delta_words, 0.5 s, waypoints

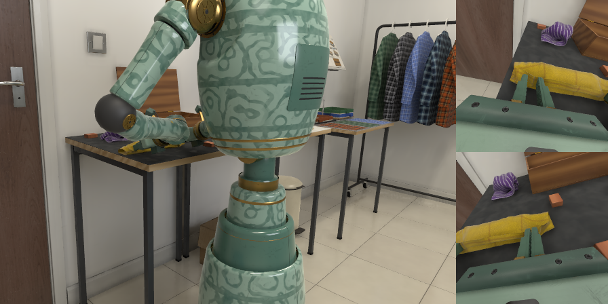R -177 267 1343, -68 42 60, 66 0 75, 2. L -296 266 1208, -68 41 61, 67 0 75, 19. Base. Camera 1094, 1 22 98, 100 -4 0

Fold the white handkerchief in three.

R right 6 up 3 near 3 tipnear 2 tipright 2 open 22 L right 4 up 2 near 5 tipnear 1 tipright 1 open 5 B500500500
